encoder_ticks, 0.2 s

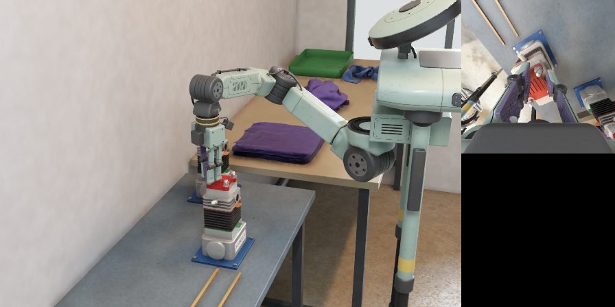R joints 32 115 -73 99 117 -101 18, 648 185 264, 1 0 -100, 82 -57 1, 26. Torso joints 603. Base. Camera 188 1638 992, 24 -88 -40, -97 -25 -3
2414,3357,1217,3175,3385,901,2253,26,603,0,0,2048

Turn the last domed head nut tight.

2447,3367,1276,3211,3389,896,2276,60,603,0,0,2048
